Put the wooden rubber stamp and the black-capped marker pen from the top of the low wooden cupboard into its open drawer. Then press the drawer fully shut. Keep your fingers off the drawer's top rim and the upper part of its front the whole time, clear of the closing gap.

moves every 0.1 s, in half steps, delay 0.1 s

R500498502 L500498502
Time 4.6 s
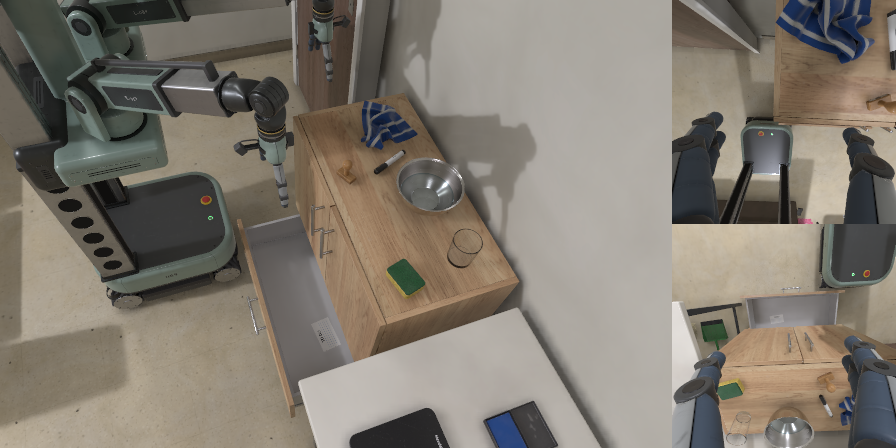C556 R480720429500600500466500594126t500425646i512574647m488574647e460668441 L505732553500600500534500406126t500575645i512426647m488426647e480676556

hold
R500498502
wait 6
Rt500501500i500499500m500499500 L498500500t500499500i500501500m500501500
R504498509500504500500t500512500i500488500m500488500 L497502495498502498500t500488500i500512500m500512500
R510500519500508500500 L496504491i500512500m500512500
R520502533502516498500t500510499i500490499m500490499 L495510485497504493500t500489500i500511500m500511500
R530504545504522499500t500507499i500490499m500490499 L493516476496506491500t500493500i500511500m500511500
R541506559504530499500t500506500i500489500m500489500 L490522467494508489500t500494500i500511500m500511500
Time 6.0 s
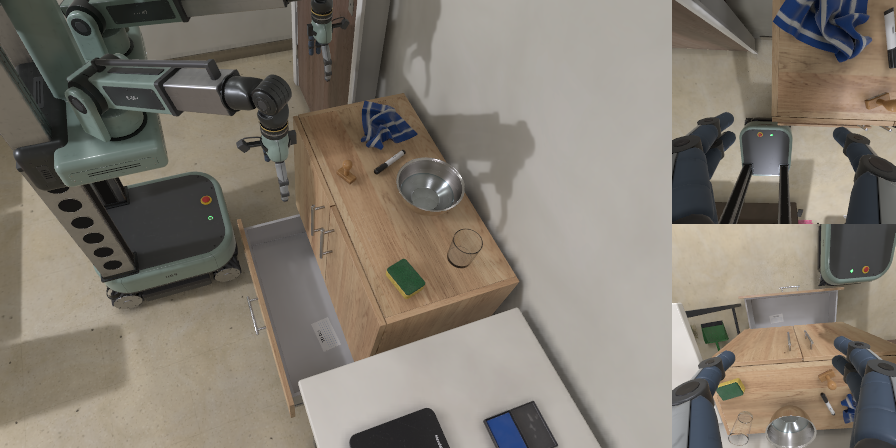C556 R482720432500600501471500596107t500437646i512561647m488561647e461668443 L504733552502600499533499406108t500563646i512438647m488438647e479677555

R548508573506538499500t500506500i500488500m500488500 L488526461495510487500t500495500i500511500m500511500
R554510583506542499500t500506500i500488498m500488498 L487530456495510485500t500494500i500511500m500511500
R557512587506544499500t500507500i500488494m500488494 L485532452493512482500t500493500i500511500m500511500
R559512588507546497500t500508500i500488489m500488489 L484532450493512482500t500492500i500504500m500504500
R561514588507546497500t500509499i500494493m500494493 L485532452491512482500t500491500i500504500m500504500
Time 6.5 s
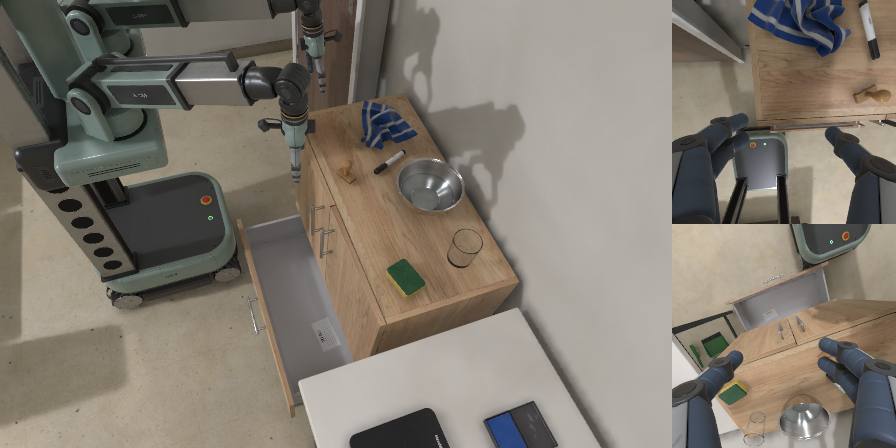C556 R493723448501600505499495600079t500446646i512543644m488543644e470670454 L502739543512599495525492403082t500554646i512455647m488455647e470683550

R563516589509546498500t500509496i500497495m500497495 L485532454491512484500t500491500
R567518591508546500500t500509492i500499498m500499498 L488530459491512484500t500499500i500504500m500504500
R571520592508546500500t500508492i500500499m500500499 L491524463493512482500t500488498i500514498m500514498
R573524593508546500500t500509499i500494498m500494498 L492520468493512482500t500498500i500501500m500501500
R575526591508546500500t500499501i500500499m500500499 L494516472493512482500t500495500i500501500m500501500
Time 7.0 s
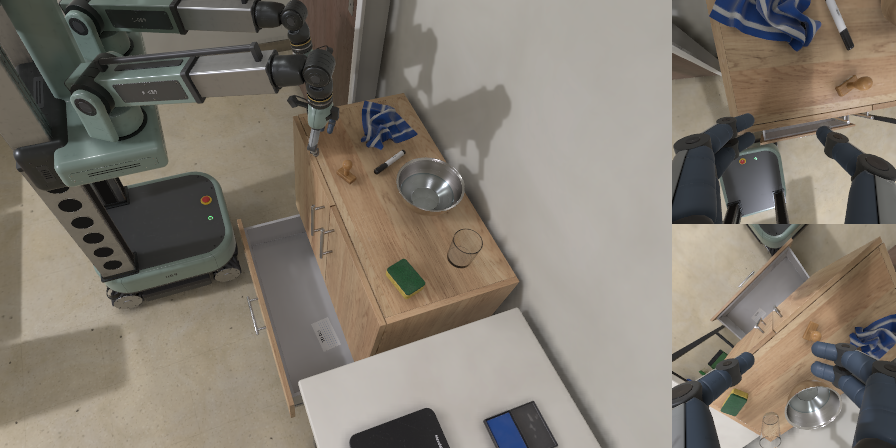C556 R508727468504600509534490594057t500461639i512536636m488536636e482673468 L499746532524596487514483402065t500544646i512462647m488462647e460691545

R574528587508544500500t500500496i500501500m500501500 L496514479493512482500t500503500i500493500m500493500
R568530577508544500500t500505496i500497499m500497499 L499510484493512482500i500496500m500496500
R562530566508546500500t500500497i500501500m500501500 L499510485491512484500
R553530552509546498500t500499498 L499508485491512484500
R543532538509546498500 L501508486493512482500
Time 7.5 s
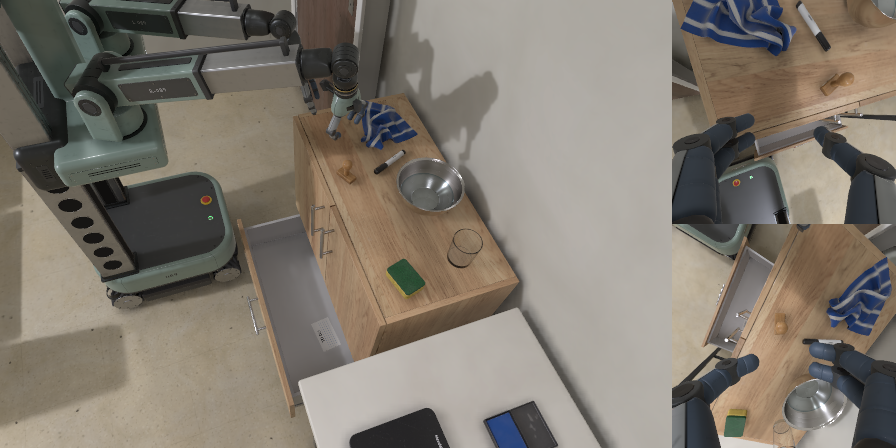C556 R524734486508599513564485575050t500466635i512533635m488533635e495679481 L499750527535591480502477403066t500542645i512460647m488460647e453697545

R536534524509546498500t500499499 L501508486493512482500
R530536514509544498500 L499508484493512482500
R527536510509544498500 L499508485491512482500
R525534507509544498500 L501508486491512482500
R525536507511546498500 L501508486493512482500
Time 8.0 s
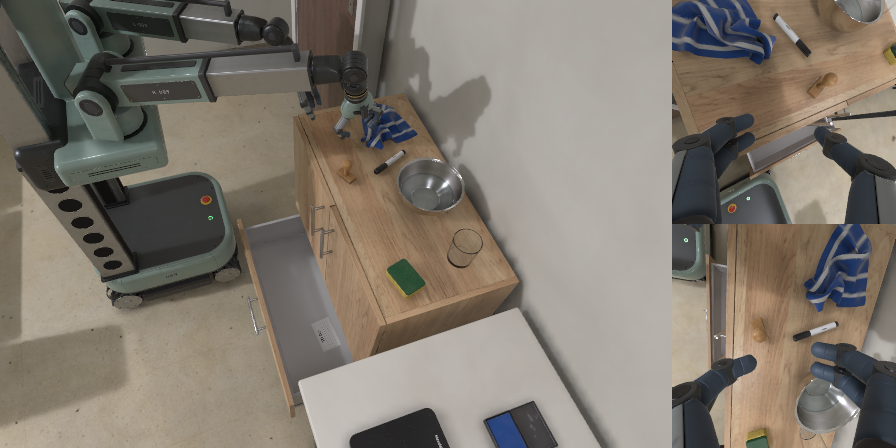C556 R533742492514598515586480547054t500463634i512535635m488535635e500686484 L500752523545584471490473404066t500542645i512459647m488459647e448702546

R525534507511546496500 L501508486493512484500
R525536507509544498500 L499510485493512484500
R525536507509544498500 L501508484491512482500
R527536508509544498500 L506510481493512482500
R525536507509546498500 L511510478493512482500
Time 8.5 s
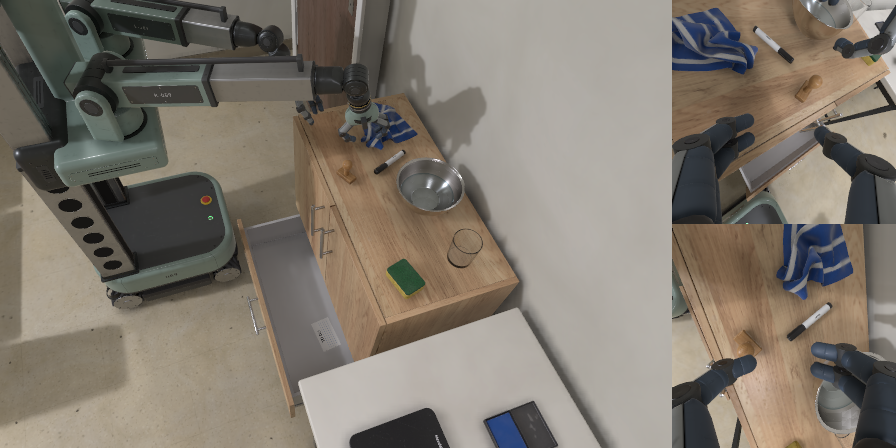C556 R539750494521596517596477513054t500463634i512535635m488535635e502694485 L500754519552576462477470408066t500542645i512459647m488459647e444708548

R525534507509546498500 L516510473493512482500
R525536507509546498500 L521510470491512482500
R527536508509544498500 L528510465491512484500
R527536508509544498500 L533510460493512484500
R527536510509544498500 L536512456493512484500
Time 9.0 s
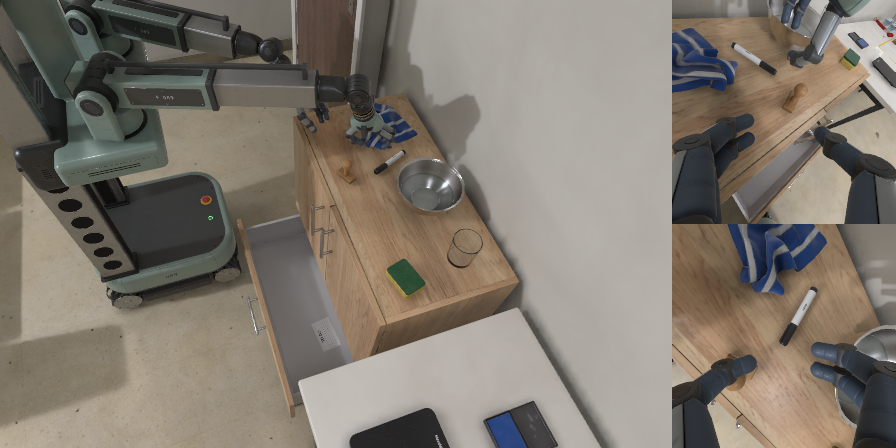C556 R545759495528595514594476476054t500463634i512535635m488535635e503702487 L504756512558566452464469412066t500542645i512459647m488459647e444715547

R525536509509544498500 L538510455493512482500
R525534509509544498500 L538510455491510482500
R523532507509542498500 L536510456493510484500
R521528506507536497500 L530508463493510486500
R517522506507530497500 L525506470494508489500
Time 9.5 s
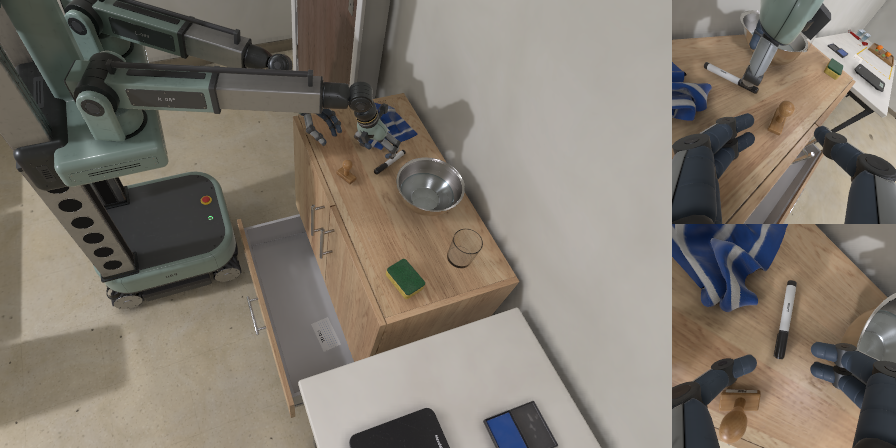C556 R552767497533594511580478444054t500463634i512535635m488535635e506710491 L513759502561556444452469417066t500542645i512459647m488459647e451722542

R513516505504522499500 L519504479496506491500
R507510504502516498500 L513502486497504493500
R504504503 L507500493
hold
hold
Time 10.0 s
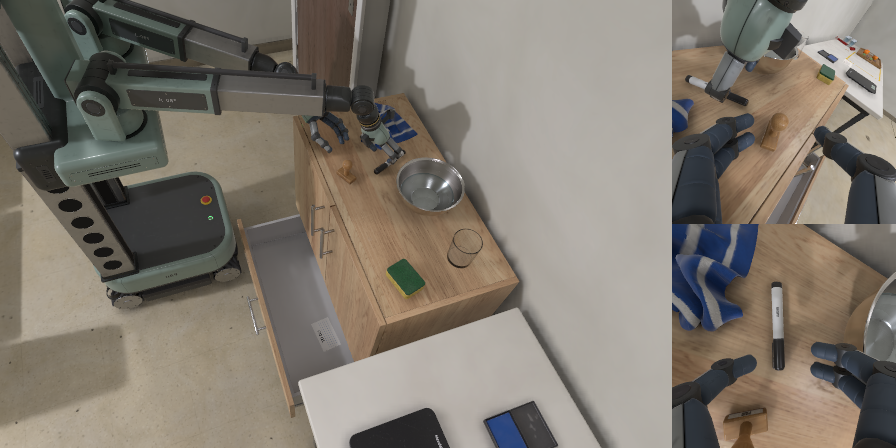C556 R555771497536593508569479431054t500463634i512535635m488535635e507714493 L517760497562550440447470421066t500542645i512459647m488459647e455726540

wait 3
R498496502 L498496502
hold
hold
R500496502
hold
hold
R502506500t500504498i500494496m500494496 L503504496t500495500i500505500m500505500
R504518501500502500500t500513496i500488496m500488496 L510512490
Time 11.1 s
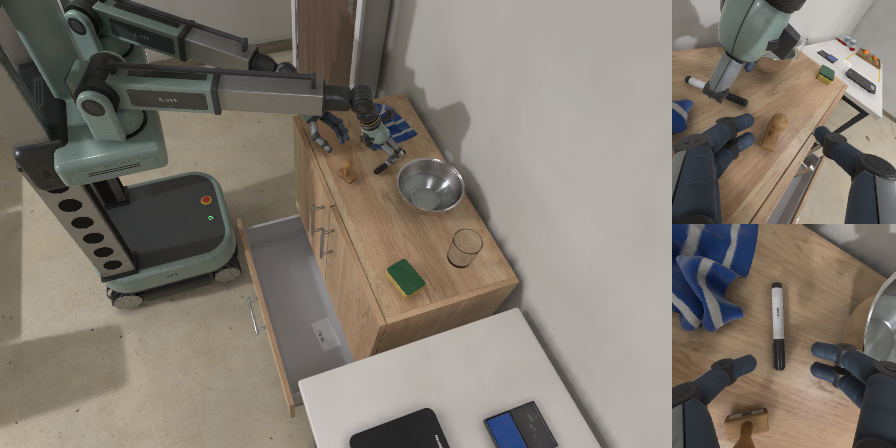C556 R554771497536593507569479431054t500463634i512535635m488535635e507714493 L517760497562550440447470421066t500542645i512460647m488460647e455726540

R505536503t500501499i500501500m500501500 L520526482t500495500i500505500m500505500
R507550504t500501499i500500499m500500499 L528536473t500495500i500505500m500505500
R509556504500502500500t500504498i500495499m500495499 L531540470t500497500i500502500m500502500
R509554504t500498501i500495497m500495497 L531538470t500497500i500502500m500502500
R509546504t500499501i500494498m500494498 L525534477t500497500i500503500m500503500
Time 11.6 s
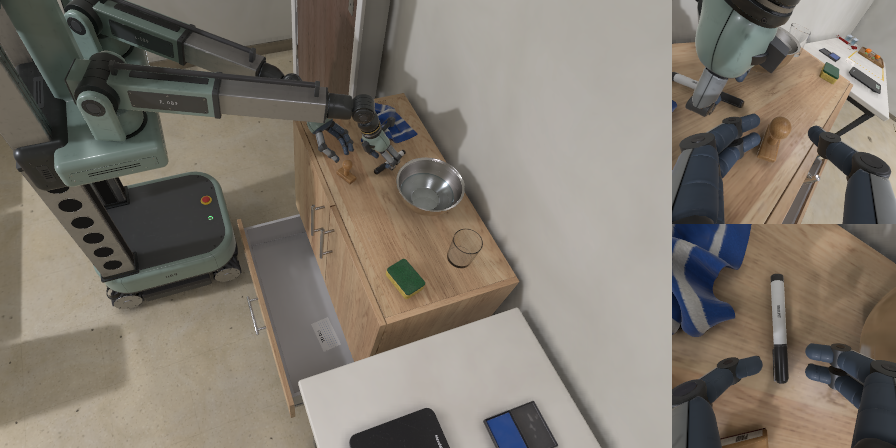C556 R556781498536593507568479430038t500471631i512527632m488527632e509721493 L523767491562550439447470421053t500535645i512466647m488466647e460731536

R507536504t500502498i500499499m500499499 L520526482t500499500i500501500m500501500
R504524501t500507497i500498500m500498500 L513516488
R502514500t500508496i500497499m500497499 L506510493
Rt500506498 L503504496
Rt500504499i500497499m500497499
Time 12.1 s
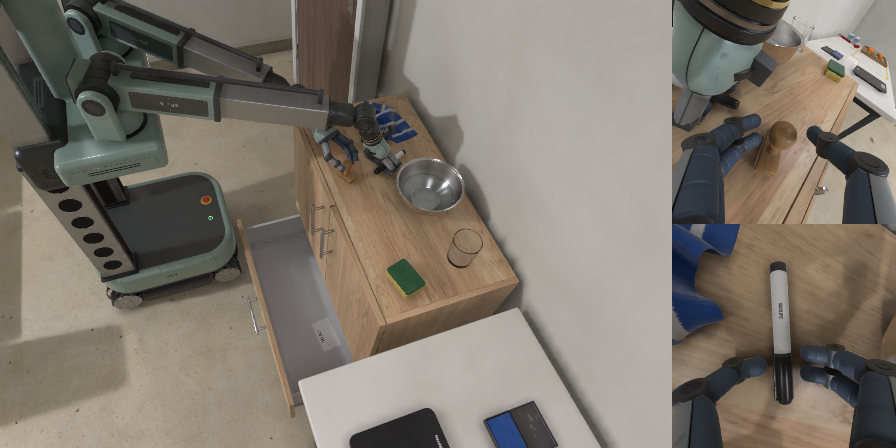C556 R558788498536593507568479430030t500476628i512523630m488523630e511728494 L526772488562550440447470421050t500534645i512467647m488467647e465737532

Rt500503500i500497500m500497500 L500498500
Ri500498500m500498500 Lt500495500i500505500m500505500
Rt500503500i500498500m500498500
Rt500503500i500497500m500497500 Lt500495500i500505500m500505500
Rt500503500 Lt500495500i500505500m500505500
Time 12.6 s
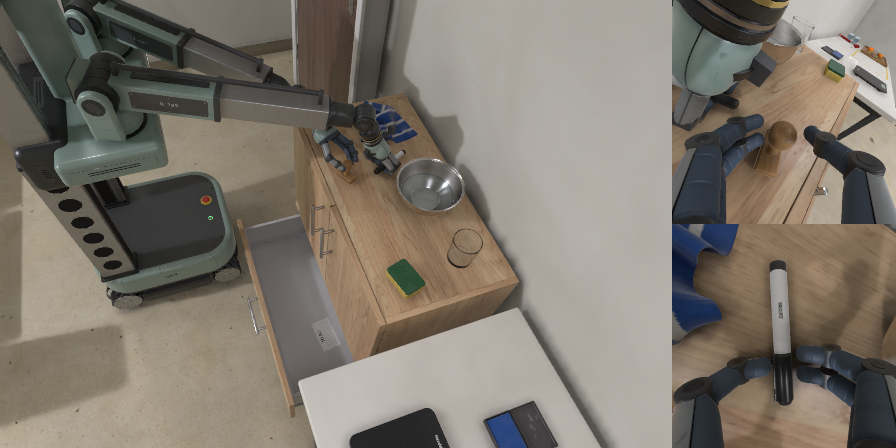C556 R558788498536593507568479430022t500480628i512519629m488519629e511728494 L526772488562550440447470421042t500530646i512471647m488471647e465737532

Rt500503500i500497500m500497500 Lt500495500i500505500m500505500
Rt500503499i500497499m500497499 Lt500495500i500505500m500505500
Rt500502500i500499500m500498500 Lt500495500i500505500m500505500
Rt500500501i500500501m500499501 Lt500495500i500505500m500505500
Ri500500501 Lt500495500i500505500m500505500
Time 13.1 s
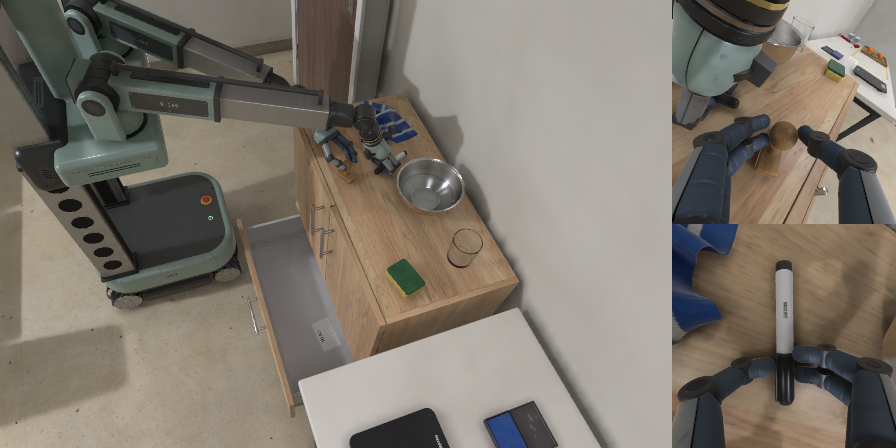C556 R558788498536593507568479430016t500483628i512516629m488517629e511728494 L526772488562550440447470421029t500523646i512478647m488477647e465737532

Rt500501500 Lt500501500i500505500m500501500
Ri500498500m500498500 Lt500501500i500505500
Rt500502499m500498499 Li500505500
Rm500497499 Li500505500
Lt500498499i500501499m500502499
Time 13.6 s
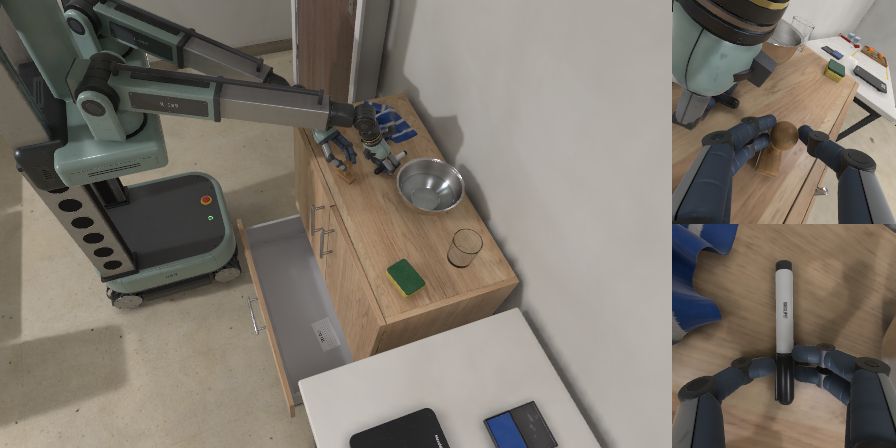C556 R558788498536593507568479430016t500483628i512515630m488516630e511728494 L526772488562550440447470421026t500524646i512484647m488478647e465737532

Rt500503499 Lt500495499i500502499m500504499
Ri500498499m500497499 Lt500491497i500504498m500506498
Lt500491497i500506498m500507498
Lt500493498i500505498m500506498
Rt500503499m500496499
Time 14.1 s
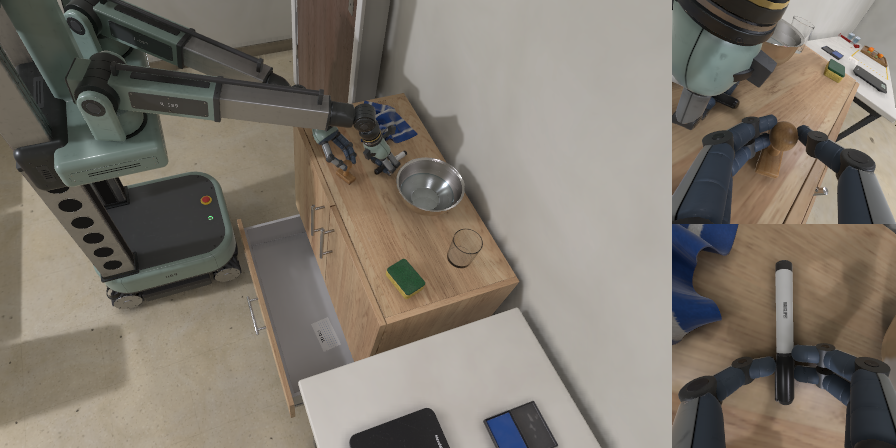C556 R558788498536593507568479430015t500484628i512515630m488516630e511728494 L526772488562550440447470421023t500522645i512485647m488479647e465737532

hold
Ri500497499
hold
R500494502t500504499m500496498 L500494502
R500486502 L500490502
R495472497500502500500 L498482502
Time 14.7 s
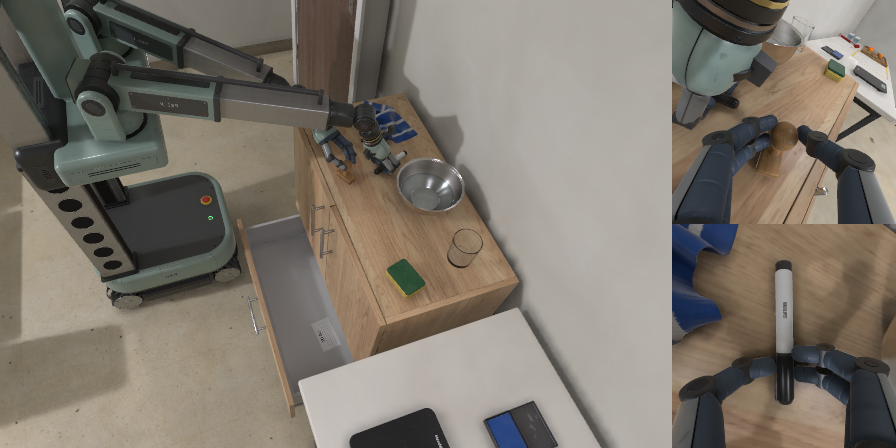C556 R558788498536593507568479430014t500484629i512515630m488516630e511728494 L526772488562550440447470421023t500522645i512485646m488479646e465737532

R486456487498506498500t500504498i500497499m500495498 L496472499
R472446470495514493500 L488462500500502500500
R455442452492522488500 L478454499500506500500
R440442435491530486500i500497499 L464452499500510500500
R429444420489534483500t500505498 L449452498500514500500
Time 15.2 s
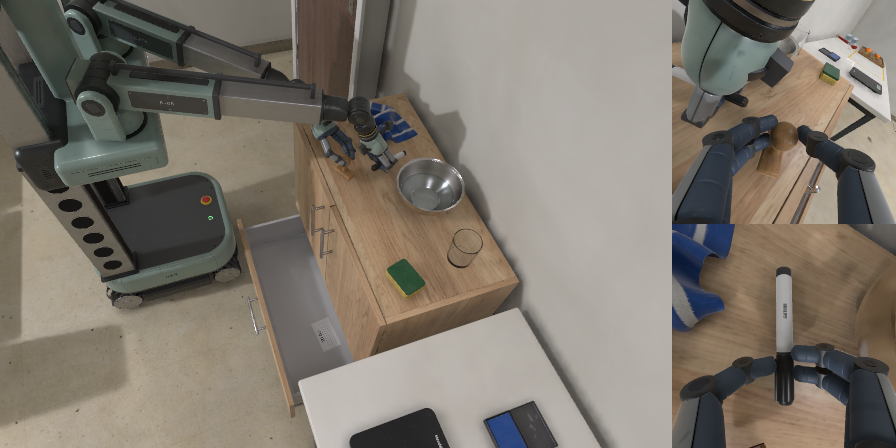C556 R554779493540592502562475425014t500484629i512515630m488516630e504721492 L525766488561550439446470421023t500522645i512485646m488479646e464732533

R422446412488538481500 L438456495500516498500
R419446408486540481500 L428464493500516498500
R419450408488542481500 L422480490500514500500
R419458408491542486500 L418492489500512500500
R420468404498540491500 L417504487500510500500
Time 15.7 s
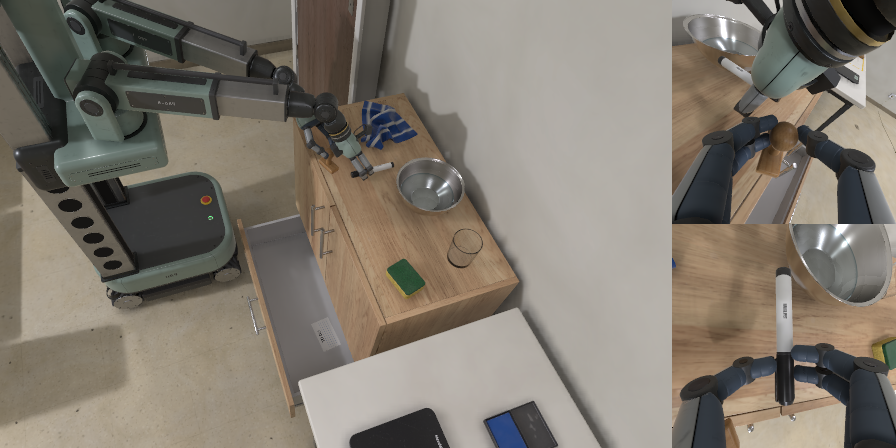C556 R537767473550585481533461414014t500484629i512515631m488516630e482714486 L511758486554550433437471428023t500522645i512485646m488479646e454725535

R422478402504540499500 L417514485
R423488398511540504500 L415520485500506500500
R423498398514542509500 L415522485500506500500
R423502396518542510500 L415520485500506500500
R423504396520540510500 L415520485500506500500
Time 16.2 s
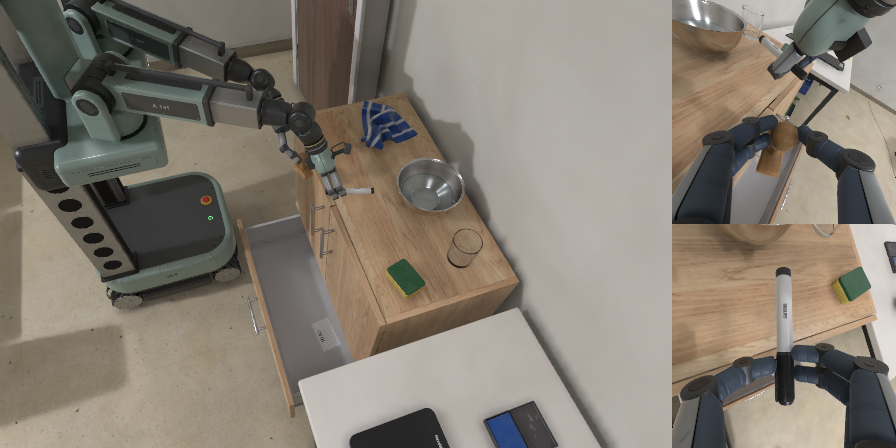C556 R519763450542585470504465407014t500484629i512515631m488516630e468711474 L492761482551550430433471431023t500522645i512485646m488479646e438727534

R425508397518540510500 L420524483500506502500
R431518398516540510500 L426528485500506502500
R445534403514542509500 L440536485500508500500
R460556408511544506500 L456548487500510500500
R475576415505546503500 L476560489500514500500
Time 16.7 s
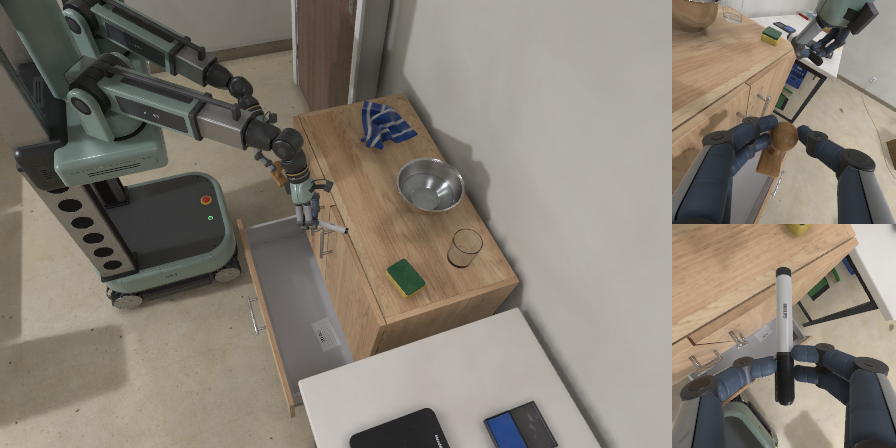C556 R503767427527592472476478405014t500484629i512515631m488516630e463711454 L474768479547550427430471435023t500522645i512485646m488479646e423732533

R486592418500546500500 L496572489500516502500
R494602421498544500500 L512578490500518502500
R501606425498540500500 L522580490500518500500
R511608429498536500500 L531578490500520500500
R522608435500530500500 L539574490500520500500
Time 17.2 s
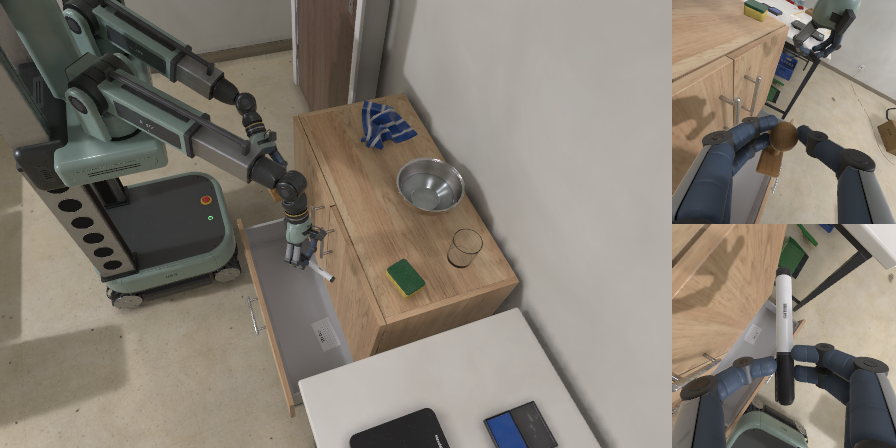C556 R499788408515593467445480419014t500484629i512515631m488516630e468727440 L473784475538550422423471444023t500522645i512485646m488479646e428745533

R529606441500522500500 L543566489500520500500
R533600450500516500500 L543556489500518500500
R530582461498512500500 L537544491500514500500
R524560472498508500500 L528532494500510500500
R514536482 L517518497500506500500
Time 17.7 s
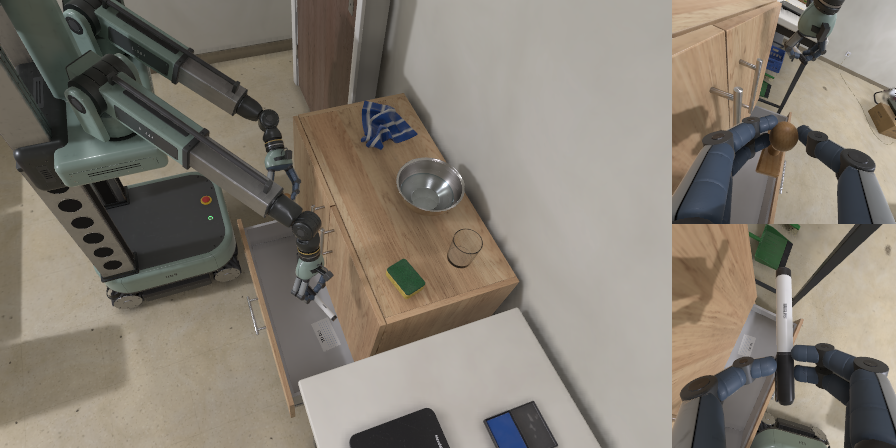C556 R505811394508593465432479430014t500484629i512515631m488516630e479747428 L482799473526550418416471455023t500522645i512485646m488479646e444758531

hold
R500502498
L500498502
Rt500504498m500494497
hold
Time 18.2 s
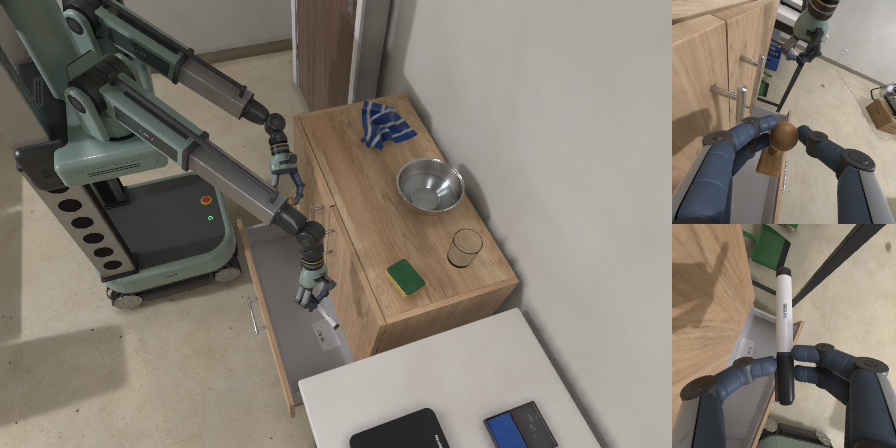C556 R507816392508593464431479431014t500484629i512515631m488516630e481752426 L484801472524550417414471458023t500522645i512485646m488479646e448761531

R500498502
R500502502 L500504502
R500510502e502512500 L500510502e502512502
R500518500e500522500 L500520502e502522502
R500526500e502530498 L500526502e500528502
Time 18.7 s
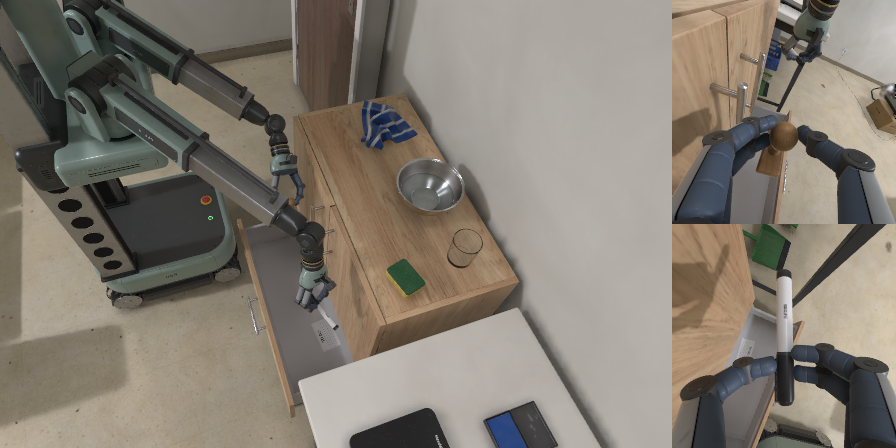C556 R507818392508593464431479431014t500484629i512515631m488515630e481753426 L484803472524550417414471458023t500522645i512485646m488479646e448762531

R500532500e500534500 L500532500e502536500
R500540502e500542500 L500540500e500544500
R500546502e500548500 L500548500e502550500
R500554502e500554500 L500554502e502556500
R500560502e500562500 L500562502e502562500
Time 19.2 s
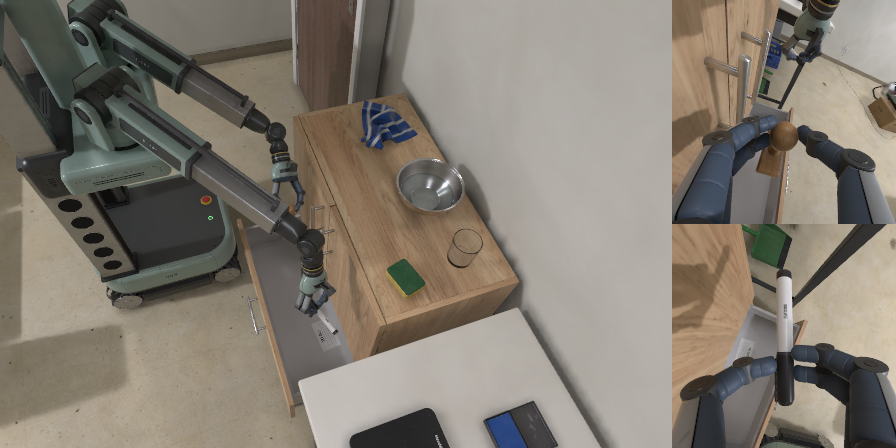C556 R507827392508593464431479431014t500484629i512515631m488515630e481762426 L484812472524550417414471458023t500522645i512485646m488479646e448770531

R500560502e500562500 L500562502e502562500
R500556502e500558500 L500558502e502560500
R500554502e500556500 L498554502e502556500
R500554502e500556500 L498554502e502556500
R500552500e500556500 L500552502e502556500
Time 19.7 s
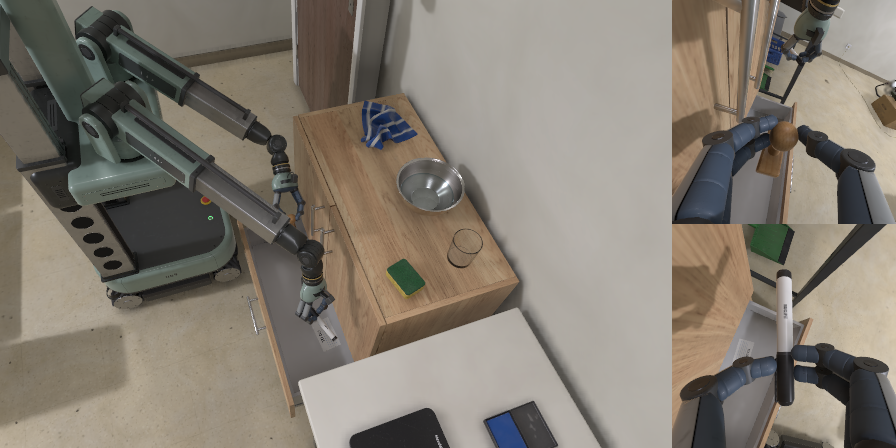C556 R507841392508593464431479431014t500484629i512515631m488515630e481775426 L484826472524550417414471458023t500522645i512485646m488479646e448784531

R500550500e500554500 L500552502e502554500
R498550500e500552500 L500550502e502554500
R498550502e500554500 L500552500e502554500
R500552502e500554500 L500552500e502554500
R500552502e502554500 L500552500e502556500
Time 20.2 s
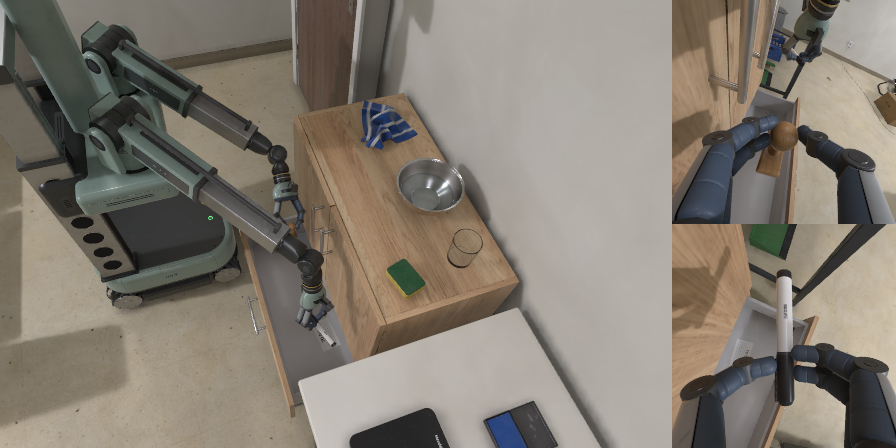C556 R507853392508593464431479431014t500484629i512515631m488515630e481788426 L484838472524550417414471458023t500522645i512485646m488479646e448796531

R500554502e502556500 L500554502e502556500
R500554502e500556500 L500554502e502556500
R500550500e500554500 L500552502e502554500
R500550500e500552498 L500550502e502554500
R500550500e500554498 L500552502e502554500
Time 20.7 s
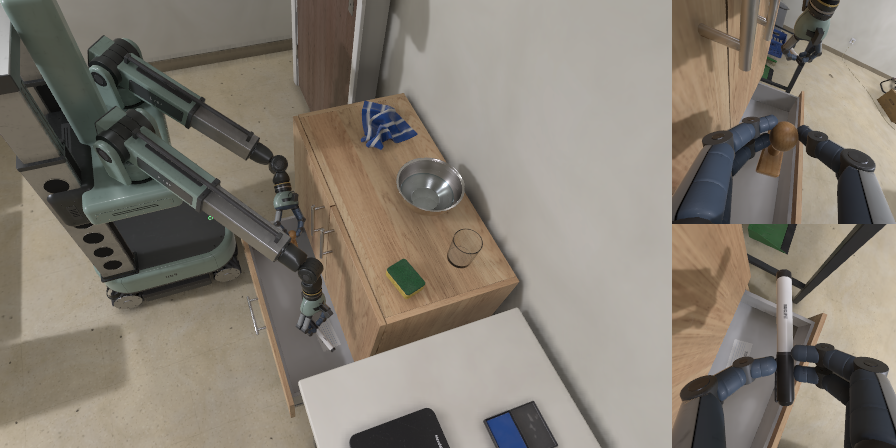C556 R507866392508593464431479431014t500484629i512515631m488515630e481800426 L484851472524550417414471458023t500522645i512485646m488479646e448809531

R500554502e500556500 L500554500e502556500
R500554502e500556500 L500554500e502556500
R500554502e500556500 L498554500e502556500
R500552500e500554500 L498552502e500556500
R500552500e500554500 L500552502e502554500
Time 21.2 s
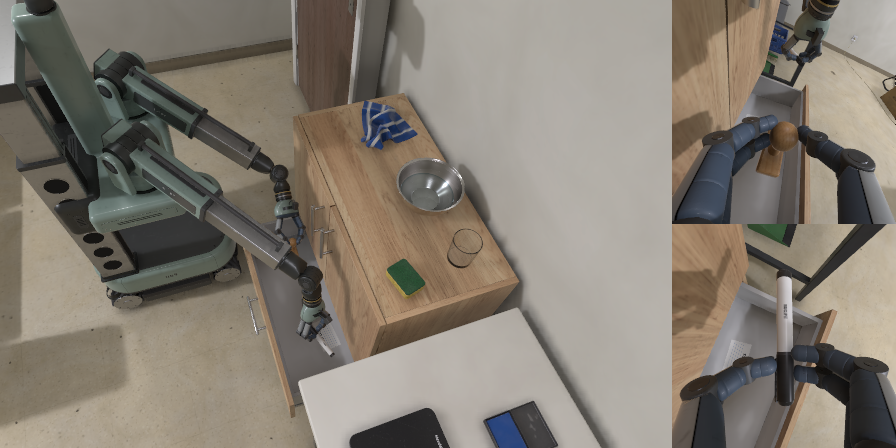C556 R507879392508593464431479431014t500484629i512515631m488515630e481813426 L484864472524550417414471458023t500522645i512485646m488479646e448822531

R500550500e500552500 L500552502e502554500
R500548502e500552500 L500550500e502554500
R500550502e500554500 L500552500e502554500
R500552502e500556500 L500552500e502556500
R500554500e500556500 L500554502e502556500
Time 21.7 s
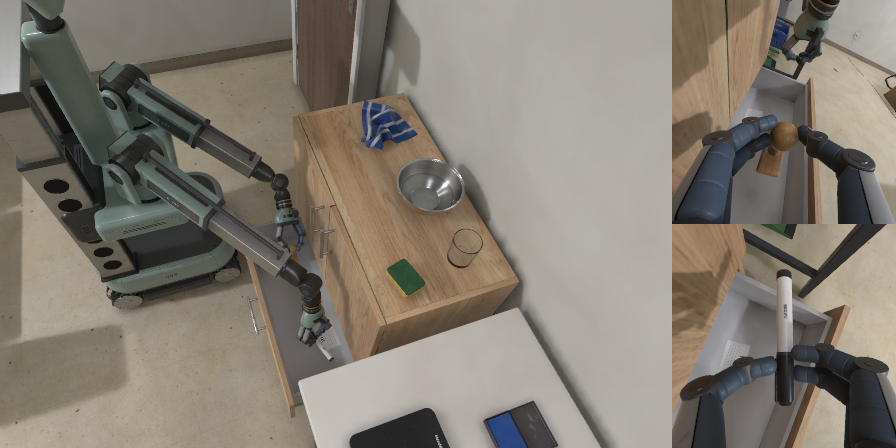C556 R507891392508593464431479431014t500484629i512515631m488515630e481825426 L484876472524550417414471458023t500522645i512485646m488479646e448834531

R500552500e500554498 L500552502e502554500
R500552500e500554500 L500552502e502554500
R498552500e500554500 L500554500e502556500
R500552502e500554500 L500554500e502556500
R500552502e500554500 L500552500e502554500
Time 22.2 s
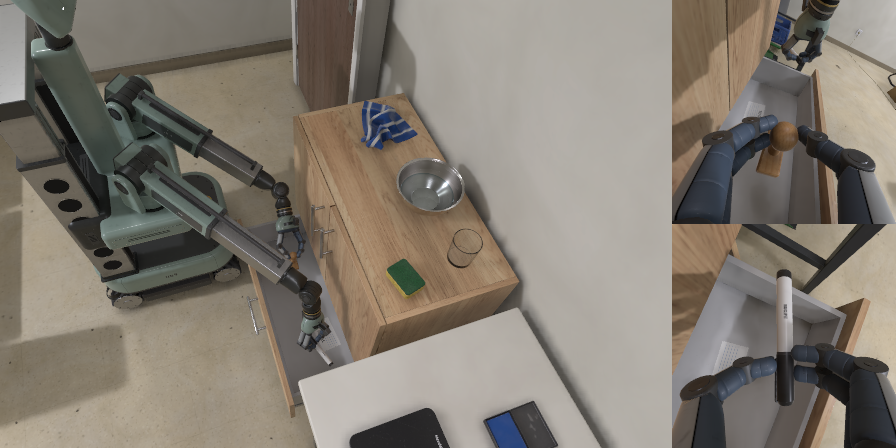C556 R507904392508593464431479431014t500484629i512515631m488515630e481838426 L484888472524550417414471458023t500522645i512485646m488479646e448846531

R500548502e500550500 L500548502e502550500
R500542500e500546500 L500542502e500546502
R500534500e500538500 L500536502e500540502
R500526500e500530500 L500528500e502530500
R500518500 L500520500
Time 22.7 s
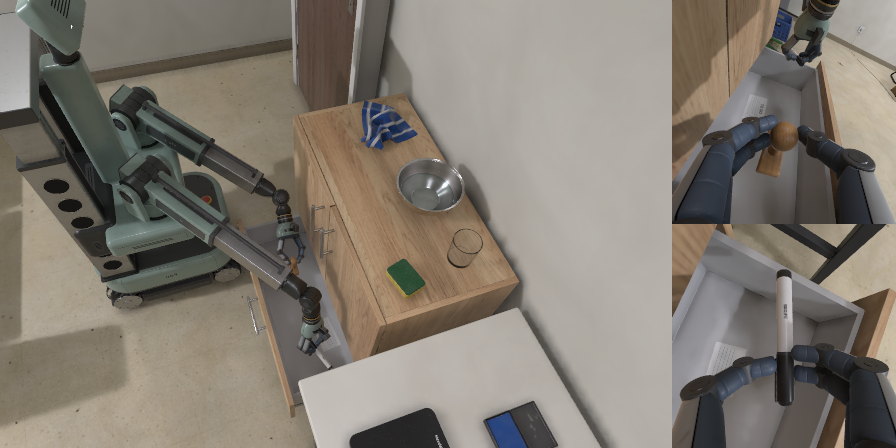C556 R507914392508593464431479431014t500484629i512515631m488515630e481849426 L484899472524550417414471458023t500522645i512485646m488479646e448858531

R500512500
L500504500
hold
hold
hold
Re500502500 L498500502e500502502
